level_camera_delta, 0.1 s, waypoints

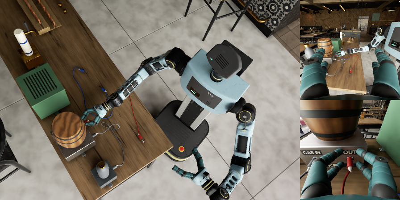R -203 1613 541, -79 27 -55, -57 0 82, 30, tips 19 -23 131, 19 23 131, -19 23 131, -19 -23 131. L 318 1278 250, -65 7 75, 76 2 65, 112, tips 19 66 131, 19 -66 131, -19 -66 131, -19 66 131. Base. Camera 1683, 11 91 39, 99 -12 0

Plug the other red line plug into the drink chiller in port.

R502495501500501499498t499501500i500498499m500498499r500502499 L500500500500500500500 B500499500
